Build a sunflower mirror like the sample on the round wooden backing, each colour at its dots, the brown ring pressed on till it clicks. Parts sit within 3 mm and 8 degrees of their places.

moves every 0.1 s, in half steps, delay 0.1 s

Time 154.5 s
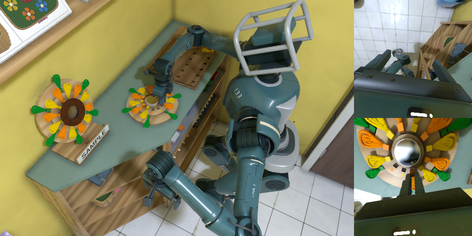C551 R489750472500600501538499593010e526704537 L492729349500600500420500560110e549706311

R500512500
R500512500
R500510500
R500506500
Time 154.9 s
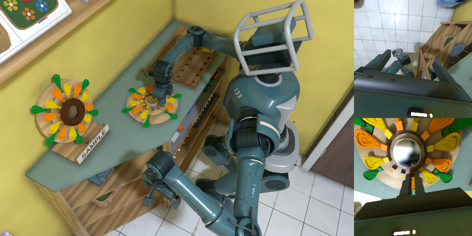C551 R489753472500600500538500593010e526705537 L492729349500600500420500560110e549706311

hold
R500504500
hold
R500504500500500500510
R500504500500500500505
R500500500
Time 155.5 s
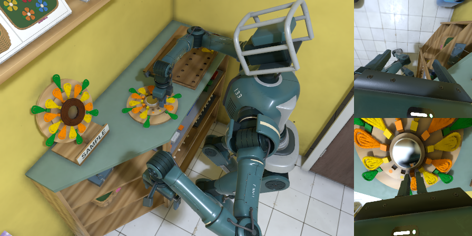C551 R489753472500600500538499593018e526705537 L492729349500600500420500560110e549706311

R500488500
R500476500498500500505
R500472500
R502476504500500500500
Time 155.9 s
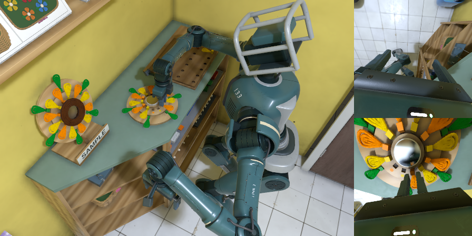C551 R489750472500600500538500592020e526704537 L492729349500600500420500560110e549706311

R508486513
R518494528
R533500554
R548502577500502500500
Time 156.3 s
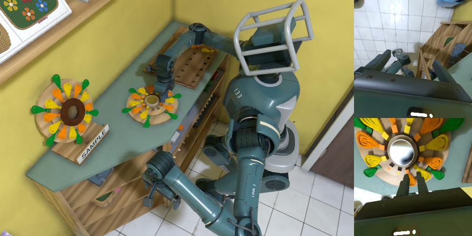C551 R492747476500600500538500593020e528703540 L492729349500600500420500560110e549706311

R558500593
R563500599
R564500603
R564500603502502500500e602494574
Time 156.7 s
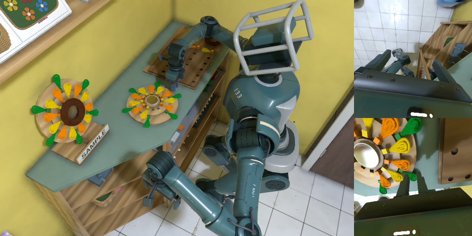C551 R504748495500600500539501592020e542704557 L492729349500600500420500560110e549706311

R566500603e614492568
R565500601e616494554
R564502603
R564500603500502498500
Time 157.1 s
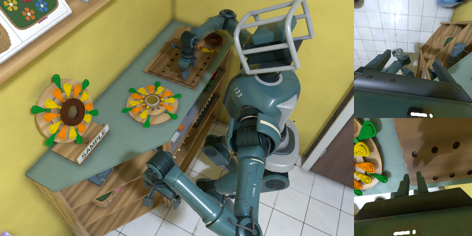C551 R518747517499600500540500592020e566703571 L492729349500600500420500560110e549705311

R564500603
R563498601502502500500
R564500603
R564500603
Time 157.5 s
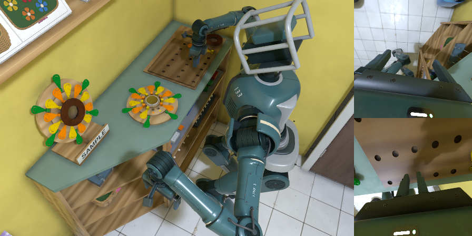C551 R533748541500600500541500591020e601700575 L492729349500600500420500560110e549705311

R564500603502502500500e611490482
R563500601e598496475
R561500597e581498473
R556500590
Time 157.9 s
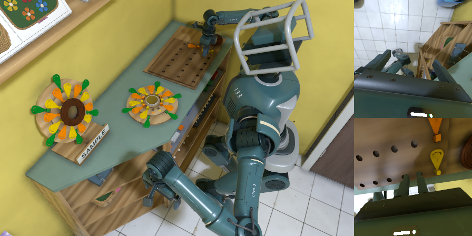C551 R545748560500600500542500591020e618699572 L492729349500600500420500560110e549705311

R541504565
R525510541502502498500
R510508519
hold
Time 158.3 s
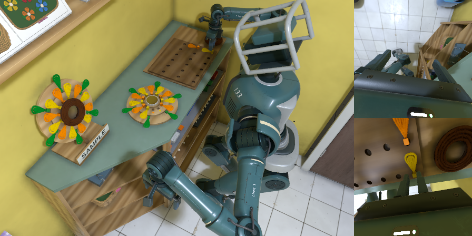C551 R553749572500600500542500591020e628698567 L492729349500600500420500560110e549705311

R500500500
R500500500
R500502500
R500510500
R500520498
R500522498
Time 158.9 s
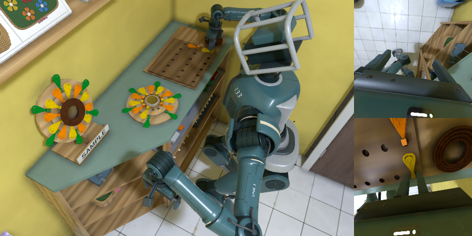C551 R553750573500600500543500590020e629698567 L492729349500600500420500560110e549705311

R500516500
R500510500
hold
R500502500
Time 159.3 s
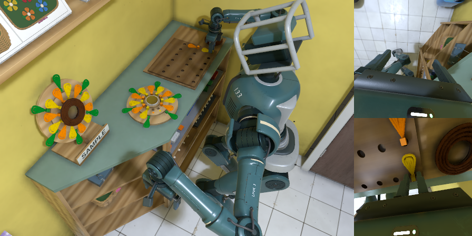C551 R553753573501600500543500590020e629697567 L492729349500600500420500560110e549705311

R500500500500500502480
hold
hold
hold
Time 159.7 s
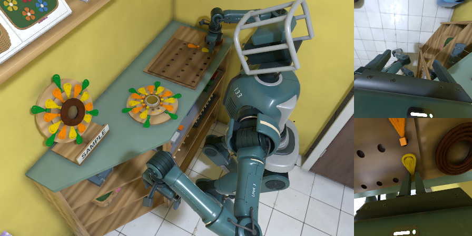C551 R553754573500600500543500590010e629697567 L492729349500600500420500560110e549705311

hold
hold
R500480500
R500462498500498500500
R492458487500490500500
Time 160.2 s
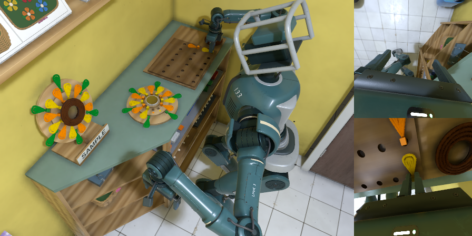C551 R553751572500600500542500591010e629697567 L492729349500600500420500560110e549705311

R482466472500480498500
R465476446500462498500
R450484422500444500500
R439492403500430500500
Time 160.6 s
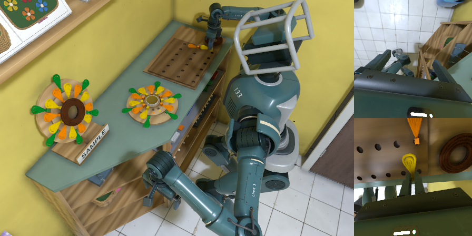C551 R548744564500600500523500597010e621698571 L492729349500600500420500560110e549705311

R432498394500424500500
R432502392498422500500
R431502390498422500500
R429500390500422500500e365508503 Le498500500
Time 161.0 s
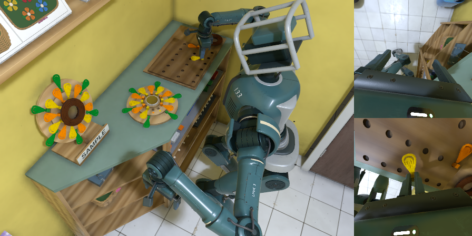C551 R534744542500600500467500594010e597701576 L492729349500600500420500560110e549705311

R430500392500422500500e360502490
R430498392500424500500
R431500390498422500500
R429500390498422502500
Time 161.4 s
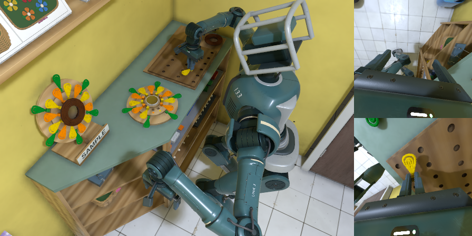C551 R519744519501600501421500562010e567702571 L492729349500600500420500560110e549705311

R431500390498422502500
R431500390500422502500
R430500392500422502500
R427500390498422502500e406492413
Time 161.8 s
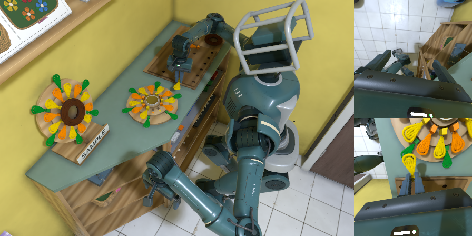C551 R506744499500600500401500516010e547703560 L492729349500600500420500560110e549705311

R430500392498424502500
R435500399500428502500
R442502411500434502500
R455508435500452502500
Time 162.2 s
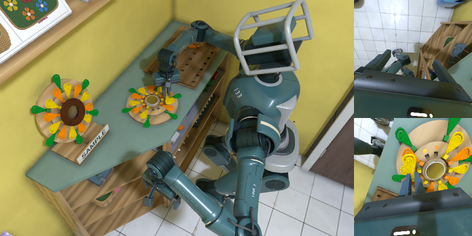C551 R490744474500600501411501455010e526701536 L492729349500600500420500560110e549705311

R471512461498470502500
R486510484
hold
R498500502500500500500
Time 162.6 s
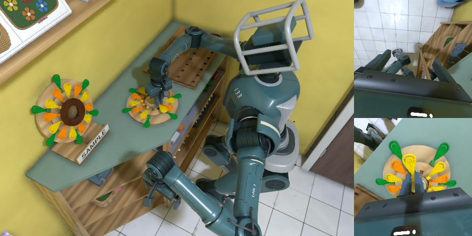C551 R485746466500600500421500439010e523702531 L492729349500600500420500560110e549705311

R500500502
hold
R500502500
R500510500
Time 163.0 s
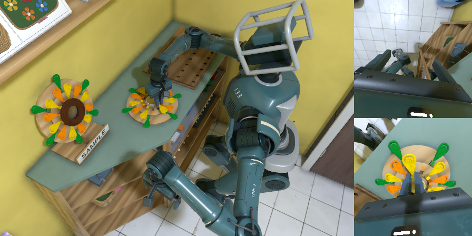C551 R485746466500600500421500439010e523702531 L492729349500600500420500560110e549705311

R500516500
R500518500
R500518500
R500514500
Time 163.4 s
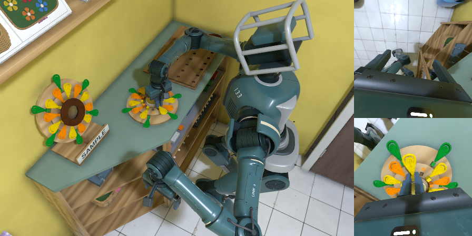C551 R485749466500600500421500439010e523704531 L492729349500600500420500560110e549705311

R500510500
R500510500
R500510500
R500512500
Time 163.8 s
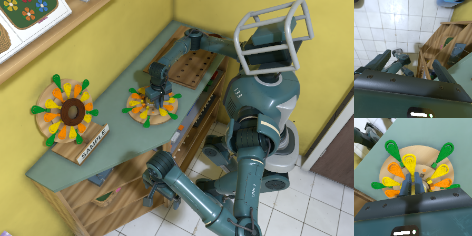C551 R485751466500600500421500439010e523704531 L492729349500600500420500560110e549705311

R500512500
hold
R500502500
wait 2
R500502500500500500510
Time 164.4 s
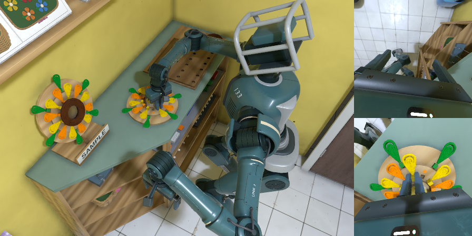C551 R485753466500600500421500439010e523705531 L492729349500600500420500560110e549705311

R500502500500500500505
hold
hold
R500494500
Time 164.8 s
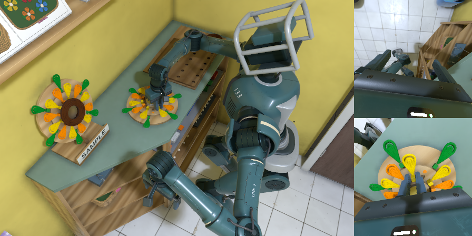C551 R485753466500600500421500439015e523706531 L492729349500600500420500560110e549705311

R500482500
R500474500500500500505
R500474500
R503480508500504500500
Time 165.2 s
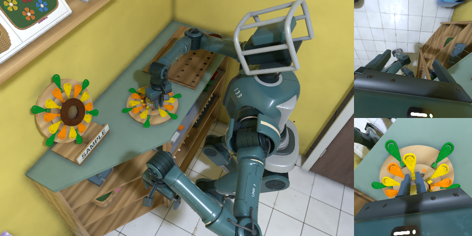C551 R485750466500600500421500439019e523704531 L492729349500600500420500560110e549705311

R508490519500514500500
R518498544500530500500
R529500573500548500500
R541500598500564498500
